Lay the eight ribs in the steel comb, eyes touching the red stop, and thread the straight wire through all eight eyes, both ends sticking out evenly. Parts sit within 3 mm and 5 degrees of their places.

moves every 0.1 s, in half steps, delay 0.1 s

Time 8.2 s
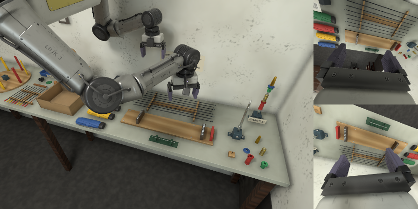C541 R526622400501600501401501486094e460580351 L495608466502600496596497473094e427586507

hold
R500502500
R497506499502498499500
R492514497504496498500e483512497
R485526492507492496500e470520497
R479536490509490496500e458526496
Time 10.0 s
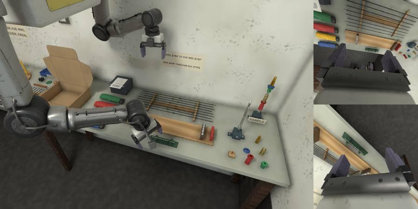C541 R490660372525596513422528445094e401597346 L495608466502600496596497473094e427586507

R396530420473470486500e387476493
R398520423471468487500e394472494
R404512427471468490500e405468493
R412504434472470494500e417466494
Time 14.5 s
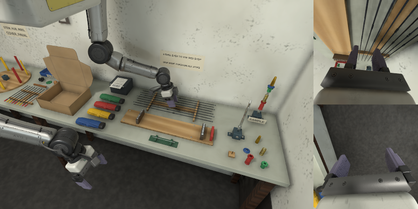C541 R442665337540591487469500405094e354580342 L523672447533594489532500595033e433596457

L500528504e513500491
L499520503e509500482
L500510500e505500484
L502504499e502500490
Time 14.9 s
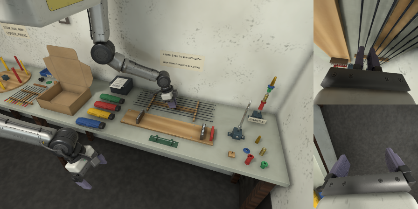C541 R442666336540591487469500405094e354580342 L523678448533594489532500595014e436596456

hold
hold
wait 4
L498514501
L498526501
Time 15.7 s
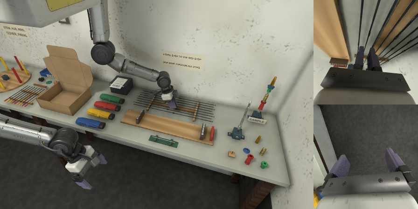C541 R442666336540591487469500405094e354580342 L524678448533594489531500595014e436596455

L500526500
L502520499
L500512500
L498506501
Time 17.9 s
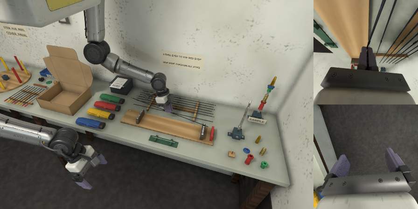C541 R442666337540591487469500405094e354580342 L516673433531594483549499587002e429595453

L457500414500606500500
L468502440500612500500
L481502471498616501500e583508573
L490500494498616501500e596502568
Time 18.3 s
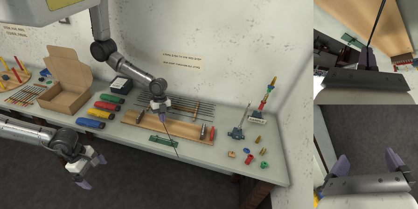C541 R442665336540591487469500405094e354580342 L506672413507594466598499519002e435597463

L494500505499614503500
L496500504501614502500
L496500506501614502500
L498500510499614503500
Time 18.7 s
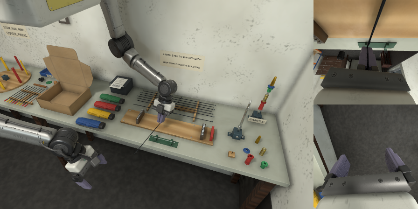C541 R442666336540591487469500405094e354580342 L504672413479594473579500438002e454596473

L501500511499612503500
L500500509501610502500
L501498506502600504500
L502498508500584504500
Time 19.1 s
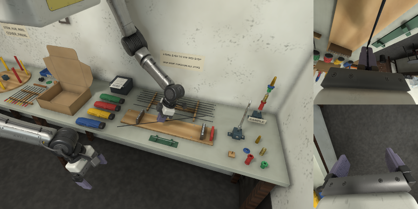C541 R442666336540591487469500405094e354580342 L503672415464593498508500400002e471593472

L503500505499558503500
L500500504501536502500
hold
L500500500500504500500
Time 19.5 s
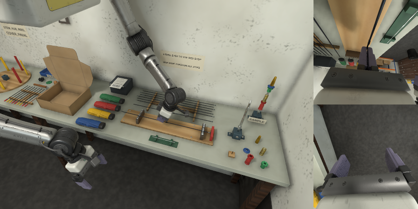C541 R442666337540591487469500405094e354580342 L504672416464593512469500405002e477591468

hold
L500500500
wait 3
L498510501
L497520499
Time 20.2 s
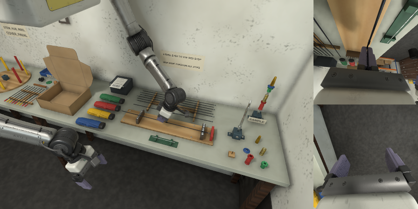C541 R442666337540591487469500405094e354580342 L504672416464593512469500405002e478591468

L497522499
L499516498
L503508501
L506504499
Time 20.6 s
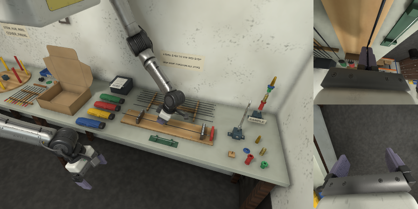C541 R442666336540591487469500405094e354580342 L503676416464593512469500405002e477591466

L508502498
L507500496501500502510
L504498498501500502506
hold
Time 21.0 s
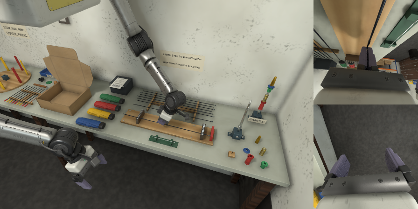C541 R442666337540591487469500405094e354580342 L504677415464592512469500405002e478590464

hold
L502500499
hold
hold
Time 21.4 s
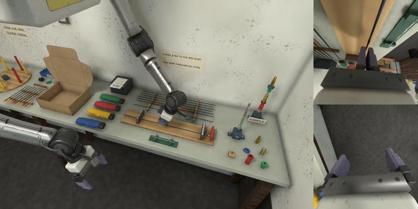C541 R442666336540591487469500405094e354580342 L505676415464592512469500405006e479590464

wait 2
L500494500500500500507
L500488500499498498500
L500484500503490496500
L500486500505480493500
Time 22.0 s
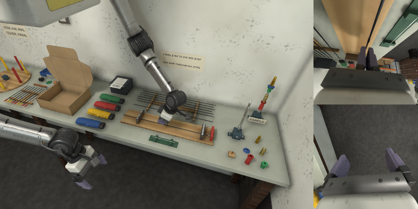C541 R442665336540591487469500405094e354580342 L505675415464593512469500405006e478590465

L502490499509462487500
L503498501514442479500e478508518
L504502498518420473500
L505502497516404470500
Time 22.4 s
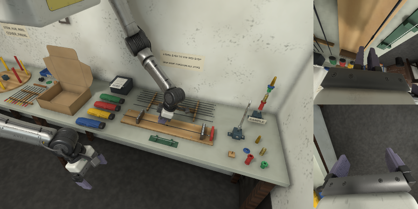C541 R442666337540591487469500405094e354580342 L505673415470595510497509400013e475592468

L503502496514396469500
L504502500510394471500
L507500505504392471500
L512500516500392473500
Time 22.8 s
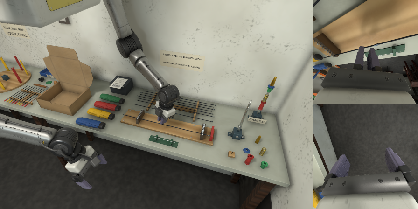C541 R442666337540591487469500405094e354580342 L506673415487599504568512427013e463595469

L520500541495392476500e434508510
L532500569490392476500e437504522
L542500595485392478500e441502525
L546502607481392480500e444500519
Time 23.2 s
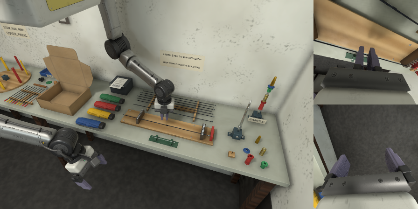C541 R442665336540591487469500405094e354580342 L510673421503600498599497489013e448597471

L549506612475394481500e455500509
L548510610471398483500
L547514604471410487500e480500465
L542516593474426488500e497502439
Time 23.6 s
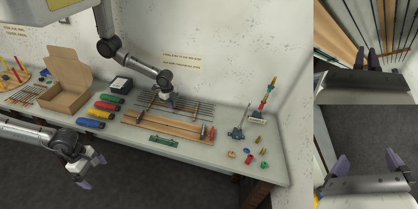C541 R442666337540591487469500405094e354580342 L521674447524597492569489572013e439597473

L528516566480448492500e508500445
L516514541487470497500e513500471
L511506517495486498500
hold
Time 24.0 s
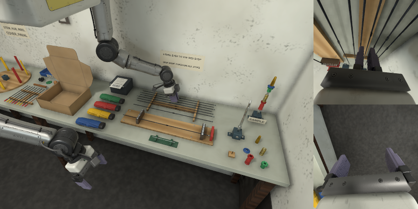C541 R442666336540591487469500405094e354580342 L527678463533594489533500594013e439597464

L501500497
hold
hold
hold
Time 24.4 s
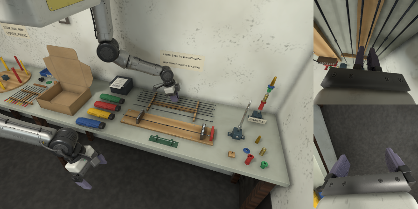C541 R442666337540591487469500405094e354580342 L528678464534594489531500595013e440597464

hold
L500514500
L498526501
L498526501
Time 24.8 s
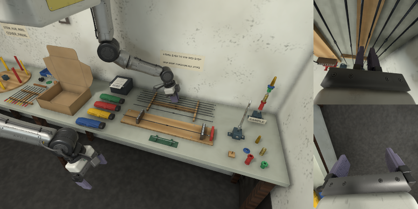C541 R442666337540591487469500405094e354580342 L528680464534594489531500595013e440597464

L498520501
L500514500
L500508500
hold
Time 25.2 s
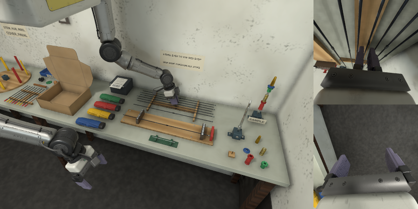C541 R442666337540591487469500405094e354580342 L527684464534594489531500595013e443597464

hold
L500500500500500500487
hold
hold
hold
